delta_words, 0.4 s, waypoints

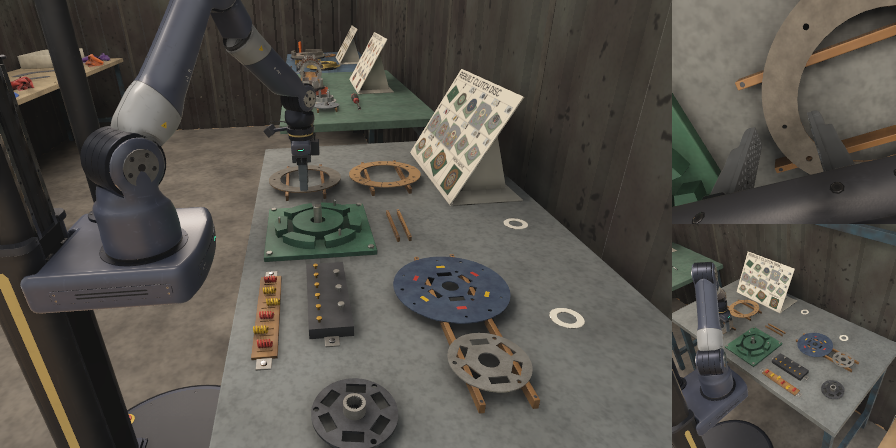R -99 457 1143, 0 100 0, -3 0 100, 46. Base. Camera 498, -1 46 89, 100 3 0

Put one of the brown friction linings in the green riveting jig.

R down 15 tipaway 0 B500500500
